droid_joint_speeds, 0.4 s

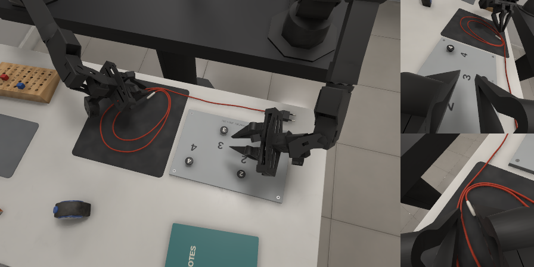R joints 47 62 38 39 80 84, 377 51 836, -42 45 -79, 70 71 3, 20. L joints -4 28 101 56 69 59, 485 343 881, 0 -78 -63, -100 -4 4, 24. Camera 707 329 1467, -35 -12 -93, -26 97 -3

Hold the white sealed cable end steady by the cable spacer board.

[0.01, 0.05, 0.10, 0.06, -0.16, -0.10, 0.69, 0.00, 0.00, 0.00, 0.00, 0.00, 0.00, 0.63]
